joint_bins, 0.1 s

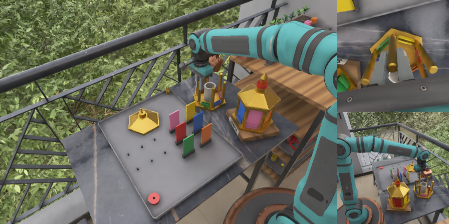R joints -6 5 106 0 69 86, 688 66 849, 0 0 -100, 99 17 0, 15. Camera 5 480 1479, 67 -24 -71, -40 -91 -8

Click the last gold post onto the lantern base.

128 128 129 128 126 128 0
